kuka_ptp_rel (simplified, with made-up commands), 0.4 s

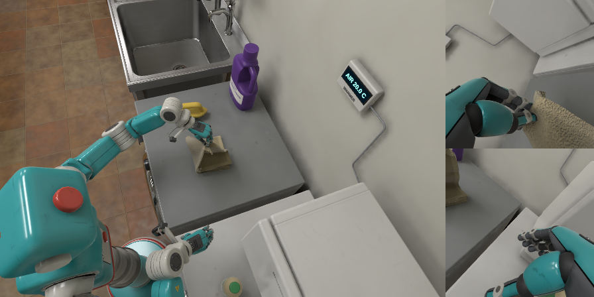R joints 101 54 -80 134 66 -74 90, 328 -58 200, 3 35 -94, 100 2 4, 61, tips 10 -5 82, 14 67 83, 2 67 83, -8 67 81, -18 66 69. L joints 61 47 -23 85 78 -74 -16, 445 203 195, 21 -21 -96, -79 54 -29, 0, tips 10 -25 83, 15 -34 83, 4 -33 84, -9 -28 80, -17 -30 72. Torso joints 368. Camera 301 -180 906, 23 43 -87, 94 -34 8

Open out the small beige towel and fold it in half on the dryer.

R: PTP_REL {A1 -10.95, A2 -1.17, A3 -0.71, A4 -2.93, A5 -9.43, A6 14.08, A7 5.19}
L: PTP_REL {A1 7.14, A2 1.15, A3 7.05, A4 1.45, A5 11.03, A6 -5.35, A7 -2.46}
